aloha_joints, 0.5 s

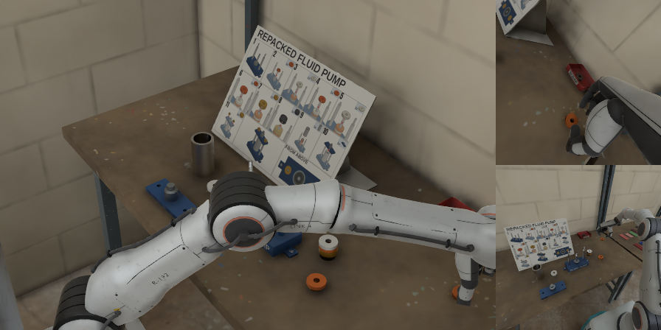R joints 30 42 63 18 78 -105, 742 -226 37, 3 2 -100, 77 63 3, 29, tips 23 32 155, 23 101 157, 9 62 106, -14 57 94, -30 55 84. Torso joints 369. Base. Camera -153 -884 1104, 41 68 -60, 86 -52 0
[0.517, 0.726, 1.095, 0.317, 1.353, -1.826, 0.21, 0.023, 0.032, 0.155, 0.023, 0.101, 0.157, 0.009, 0.062, 0.106, -0.014, 0.057, 0.094, -0.030, 0.055, 0.084, 0.369, 0.000, 0.000, 0.000]

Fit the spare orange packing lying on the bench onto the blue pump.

[0.514, 0.751, 1.122, 0.351, 1.301, -1.842, 0.21, 0.023, 0.032, 0.155, 0.023, 0.101, 0.157, 0.009, 0.062, 0.106, -0.014, 0.057, 0.093, -0.030, 0.055, 0.084, 0.369, 0.000, 0.000, 0.000]
